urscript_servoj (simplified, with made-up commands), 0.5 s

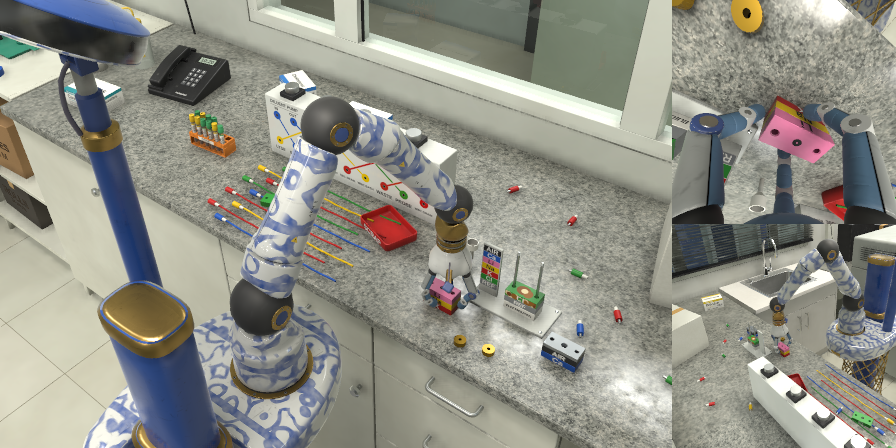R joints 5 27 -22 116 16 39 -126, 433 -165 921, 1 -1 -100, 3 100 -1, 49, tips 0 -33 146, 28 17 146, -28 16 147. Torso joints 554. Base. Camera -529 -692 2036, 58 50 -64, 62 -78 -5
servoj([0.0908, 0.4702, -0.3879, 2.0309, 0.2706, 0.6804, -2.1949])
rq_move(167)
set_thumb([0.000, -0.033, 0.146])
set_index([0.028, 0.017, 0.146])
set_middle([-0.028, 0.016, 0.147])
set_torso([0.554])
set_base([0.000, 0.000, 0.0000])

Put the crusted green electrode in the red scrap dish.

servoj([0.0927, 0.2281, -0.4475, 1.9901, 0.2471, 0.8008, -2.0701])
rq_move(88)
set_thumb([0.000, -0.054, 0.147])
set_index([0.047, 0.027, 0.146])
set_middle([-0.047, 0.027, 0.147])
set_base([0.000, 0.000, 0.0003])
